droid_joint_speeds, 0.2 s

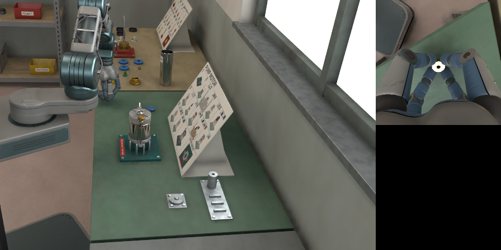R joints 24 -75 42 101 0 37 63, 468 245 32, 0 0 -100, 98 -21 0, 17, tips 0 -18 156, 18 0 157, 0 18 157, -18 0 157. Torso joints 579. Base. Camera -338 -1310 919, 55 66 -50, 80 -60 8

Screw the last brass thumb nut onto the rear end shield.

[0.16, -0.09, -0.50, 0.22, 0.00, 0.28, -0.58, 0.99, 0.000, 0.000, 0.000, 0.000, 0.000, 0.000, 0.000, 0.000, 0.000, 0.000, 0.000, 0.000, 0.000, 0.000, 0.000, 0.00]
